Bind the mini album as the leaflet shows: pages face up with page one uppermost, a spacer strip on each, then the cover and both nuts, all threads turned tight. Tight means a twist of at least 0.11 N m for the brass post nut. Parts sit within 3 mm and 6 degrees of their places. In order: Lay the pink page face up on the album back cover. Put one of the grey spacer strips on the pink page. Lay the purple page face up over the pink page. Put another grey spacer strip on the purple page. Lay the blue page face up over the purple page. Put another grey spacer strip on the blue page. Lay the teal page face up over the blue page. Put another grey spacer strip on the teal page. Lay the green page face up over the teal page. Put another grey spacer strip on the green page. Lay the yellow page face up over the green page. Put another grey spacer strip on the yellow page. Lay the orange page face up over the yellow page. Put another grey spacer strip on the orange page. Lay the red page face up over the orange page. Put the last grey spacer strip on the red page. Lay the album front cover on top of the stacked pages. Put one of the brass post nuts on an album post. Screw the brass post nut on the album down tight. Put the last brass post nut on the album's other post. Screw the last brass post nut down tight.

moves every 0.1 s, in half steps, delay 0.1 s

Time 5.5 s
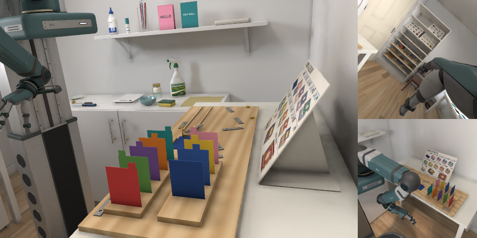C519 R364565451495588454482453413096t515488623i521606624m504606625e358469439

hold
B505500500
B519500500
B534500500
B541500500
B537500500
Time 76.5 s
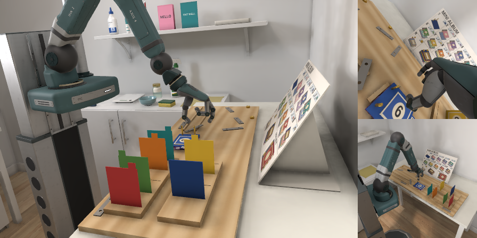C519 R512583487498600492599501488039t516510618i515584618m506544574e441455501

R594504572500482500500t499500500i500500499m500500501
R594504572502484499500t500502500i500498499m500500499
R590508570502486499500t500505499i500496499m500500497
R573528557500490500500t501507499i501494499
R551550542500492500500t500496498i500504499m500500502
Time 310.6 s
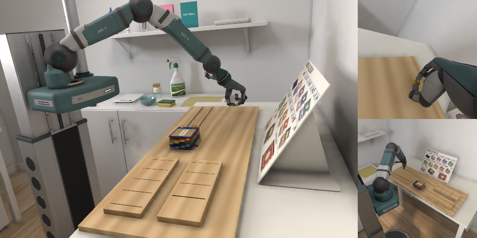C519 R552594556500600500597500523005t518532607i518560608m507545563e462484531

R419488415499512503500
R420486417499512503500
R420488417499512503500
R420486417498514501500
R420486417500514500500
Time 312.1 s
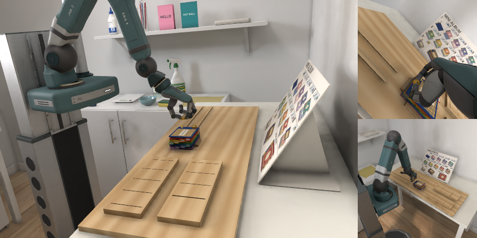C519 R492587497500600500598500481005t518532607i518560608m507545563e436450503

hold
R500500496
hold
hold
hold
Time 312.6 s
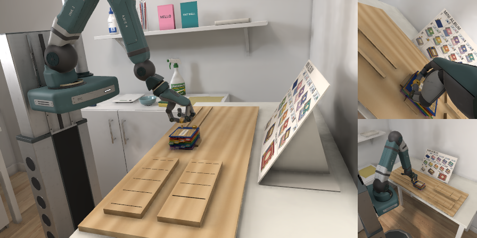C519 R492588495500600500598500480005t518532607i518560608m507545563e437451503

R500502500
R499508498500502500500
R499510498t498503498
R499510498
R499508498
R502504499
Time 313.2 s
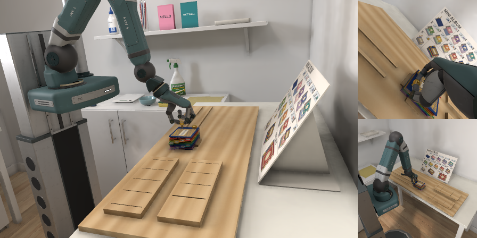C519 R492590495500600500598501480005t516532606i518560609m507545563e439453502

R502502499
R500502500
R498502501500500500500
hold
R497500499
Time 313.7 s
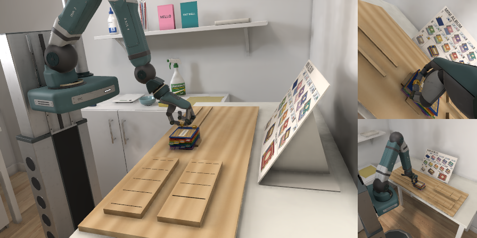C519 R492590495500600500598500480005t516532606i518560609m507545563e439453502

R499502498
R500504500
hold
R500504500
R500506500
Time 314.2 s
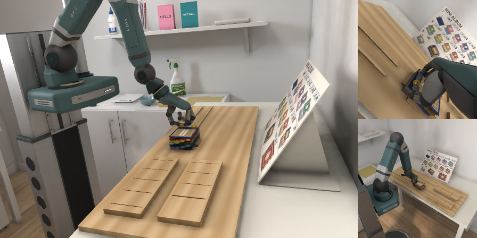C519 R492591495500600500598500480005t516532606i518560609m507545563e440453502

hold
R500502500
R500502500
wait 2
Rt501505497i502492495
Rt501506497m500500501
Rt500502499i500497499
Rt499499500i499501500m500500499
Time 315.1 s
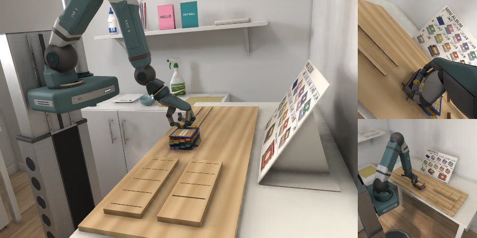C519 R492592495500600500598500480005t517532607i519560608m507545563e440454502

Rt499496501i499503500m500500499
Rt499494501i499505500
hold
Rt501499499i500503500m500499504
Rt501501499i500503500m500499505
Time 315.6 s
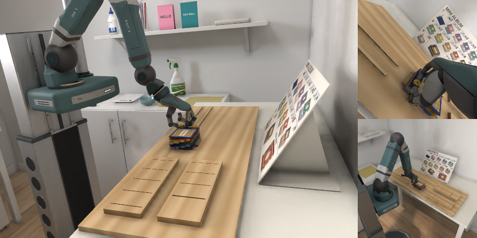C519 R492592495500600500598500480013t516526608i517565608m507545563e440454502

hold
R499498498499500498500
R499498498499500494500
R499498498497500490500
R499500498498498492500i500499500m500500503
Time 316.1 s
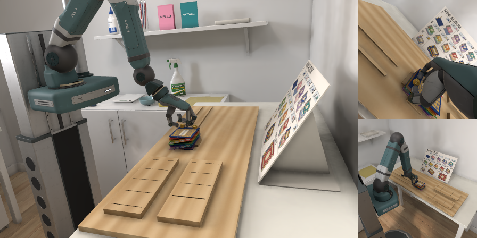C519 R492592495502600500598498480013t516527607i518567608m507544567e440454502

Rt501500500m500500505
R499500498499500498500m500500505
hold
Rm500500502
Rt500505500i500495500
hold
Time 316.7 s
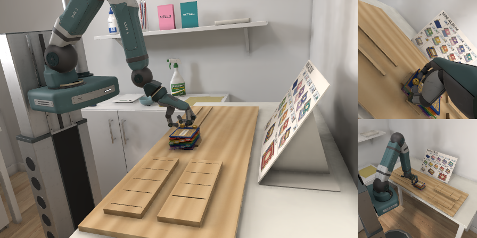C519 R492592494505600498598494480013t517527607i518566608m507544573e441455501

Ri500495500
Rt500502500i500500499
R500500500
Rt501499499i501496499
Rt501503497i501492497m500500497
Rt501506496i502491496
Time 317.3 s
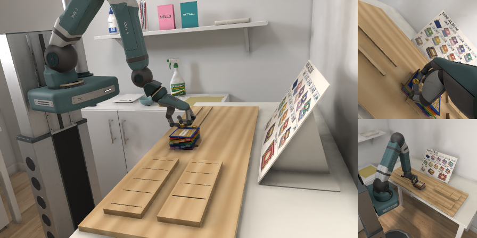C519 R492592494505600498598494480006t517532607i518562608m507544574e441455501

Ri501493497m500500497
Rt500508497i501492497m500500497
Rm500500497
Rt501507497m500500497
Rm500500497
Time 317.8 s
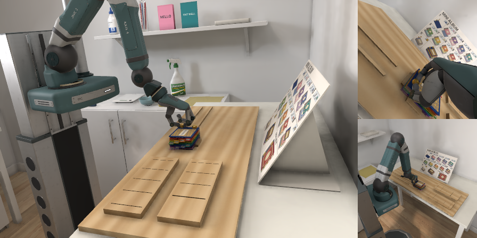C519 R492592494505600498598494480004t518532606i518560608m507544568e441455501

hold
Rm500500497
hold
hold
Rm500501498
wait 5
Rt501505498i501496498m500500501
Rt500498500i500504500m500500502
Rt499498500i501505500m500500503
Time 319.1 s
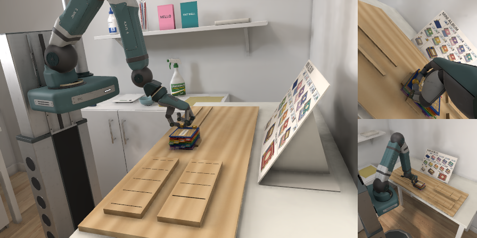C519 R492592495505600498598494480005t518532606i518560608m507545563e441455501

Rt496498500i505503500
Rt491500500i508499500m500500502
Rt490502500i510496500m500500502
Rt493503500i506496500
Rt499506499i500494499m500500502
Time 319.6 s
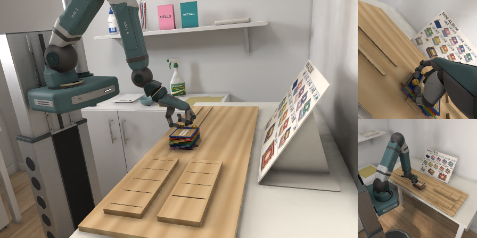C519 R492592495505600498598494480006t508532606i528561608m507545567e441455501

Rt504509498i495491497
Rt507511497i494489496
Rt508508498i495492496
Rt508507497
Rt508507496
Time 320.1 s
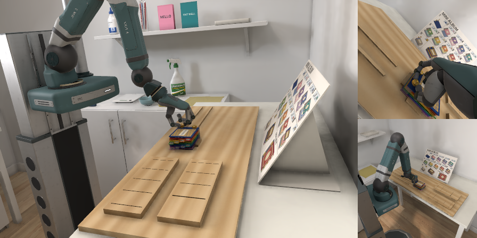C519 R492591494505600498598494480000t509536607i526558609m507545568e441455501

Rt509508495i496491494m500500501
hold
Rt509509495i496491494
Ri496491494
Rt509510494
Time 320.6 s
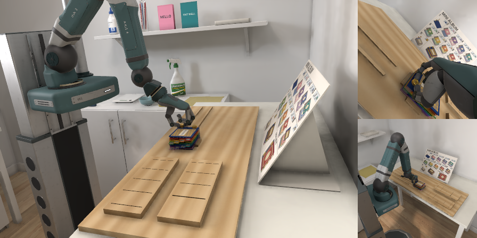C519 R491591494505600498598494480003t513534607i521560609m507545569e441455501

hold
Rt503499499i500501499
Rt502498499i500504500
Rt501497500i500505500
Rt497498500i502503500
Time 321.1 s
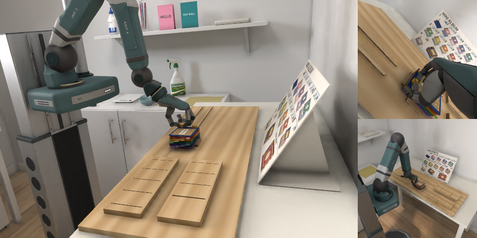C519 R492592495505600498598494480007t519531606i518562608m507545569e441455501

Rt492500500i506500500
Rt489502500i510497500
Rt490503500i509496500
Rt496504500i504495499
Rt502508498i497492497
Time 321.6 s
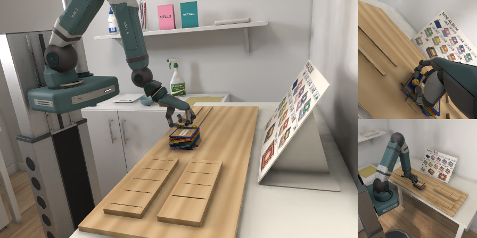C519 R492592495505600498598494480005t507532606i529561608m507545569e441455501

Rt507511497i494489496
Rt508508497
Ri495491496
Rt508507496
Rt508508496i494492495
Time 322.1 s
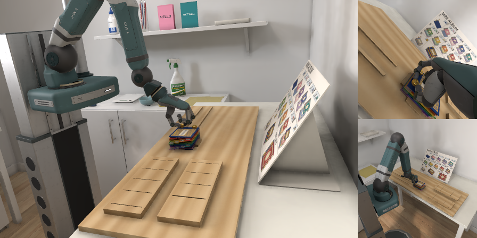C519 R492591494505600498598494480001t510535607i527558608m507545569e441455501

Rt509508495i495492494
Ri496491494
Rt508509494i497491494
hold
Rt507510494
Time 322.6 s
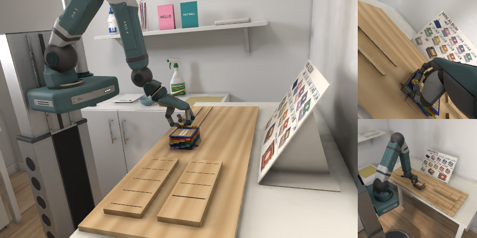C519 R491592494505600498598494480004t516533607i519560608m507545569e441455501

Rt503499499i499500499
Ri499503500
Rt501497500i499505500
Rt499498500i500503500
Rt495499500i505501500
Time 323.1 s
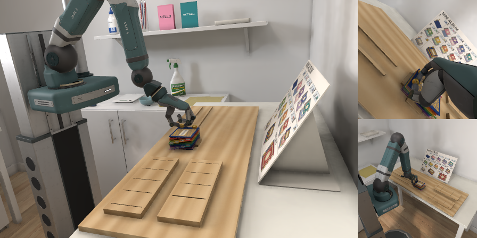C519 R492592495505600498598494480008t519531606i518564608m507545569e441455501

Rt490501500i509498500
Rt488502500i510496500
Rt493503500i506495500
Rt500506499i500493498
Rt506510497i495490496
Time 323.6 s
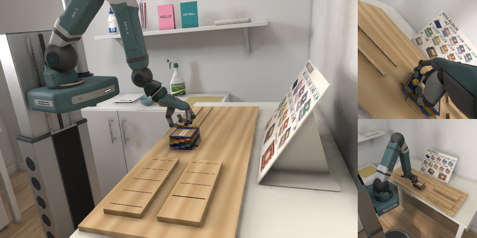C519 R492592495505600498598494480003t507534606i528559608m507545569e441455501

Rt507511496i494489495
Rt508508497i495492496
R500502500
Rt508508496i494492495
Rt509508496
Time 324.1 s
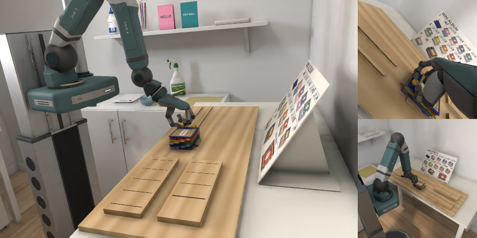C519 R492591494505600498598494480001t510535607i526558608m507545569e441455501

Rt509509495
Ri496491494
Rt508510494
hold
Ri502490495
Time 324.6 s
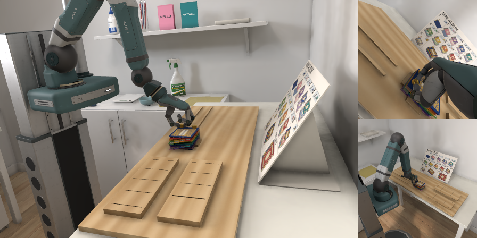C519 R491592494505600498598494480004t517533607i518560608m507545569e441455501

Rt502499499i500502499
Rt501498499i499505500
Rt500497500
Rt497498500i503502500
Rt492500500i508499500
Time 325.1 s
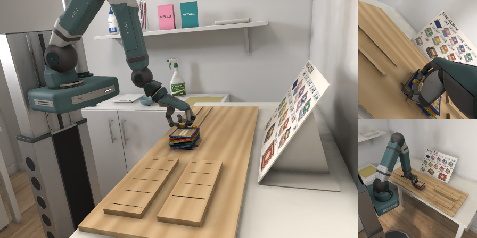C519 R492592495505600498598494480009t519530606i518564608m507545569e441455501

Rt488502500i510497500
Rt490503500i508496500
Rt497505500i503494499
Rt504509498i497491497
Rt507511497i493489496
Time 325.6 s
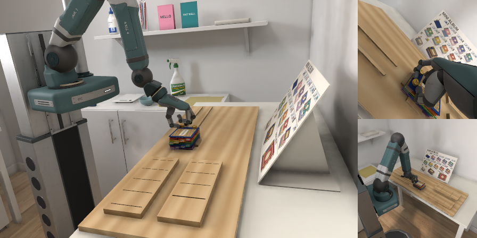C519 R492592495505600498598494480002t507534606i529558608m507545569e441455501

Rt508508498
Rt508507497
Ri496491495
Rt508508495
Rt508509495i496491494
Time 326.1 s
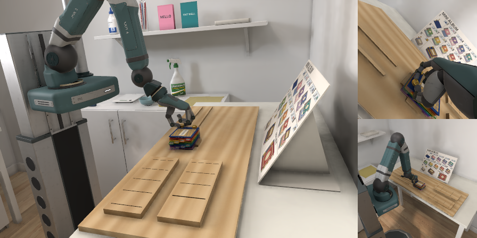C519 R492592494505600498598494480002t511534607i524559609m507545569e441455501

Rt508509495
Rt508510495
Rt507510494i499491494
hold
Rt502499499i498501499
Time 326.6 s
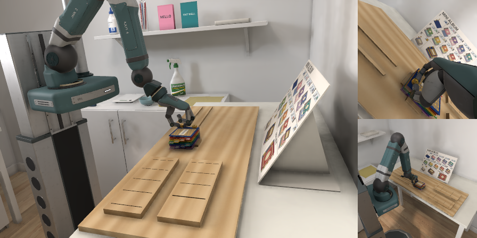C519 R492592494505600498598494480004t517533607i519560609m507545569e441455501

Rt502498499i499504499
Rt501497500i499505500
Rt498498500i501503500
Rt493500500i506501500
Rt489502500i510498500
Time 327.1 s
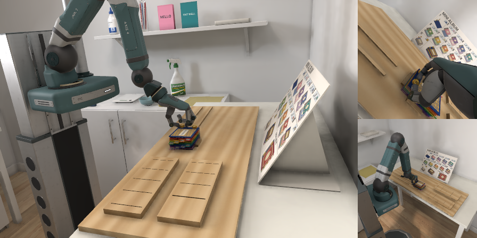C519 R492592495505600498598494480010t518530606i518564608m507545569e441455501

Rt489503500i510496500
Rt495504500i505494500
Rt501507499i498492498
Rt506510497i494489496
Rt507510496i494490495
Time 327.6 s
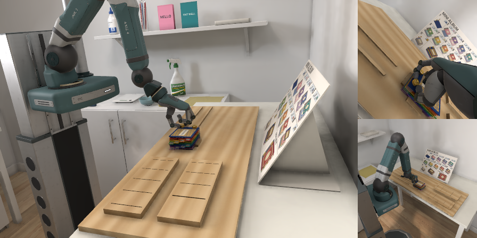C519 R492592495505600498598494480000t508536606i527557608m507545569e441455501

Rt508507497i495492496
Ri495492495
Rt509508496
Ri496491494
Rt508509495i496491494
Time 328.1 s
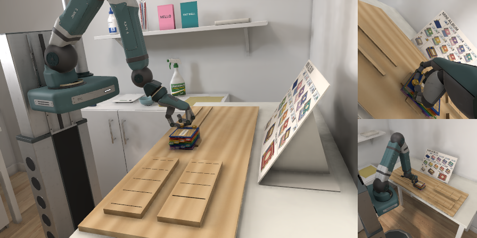C519 R492592494505600498598494480002t511534607i524559609m507545569e441455501

Rt508509494
Rt508510494i498491494
Rt507510494
Ri500490495
Rt502499499i499502499
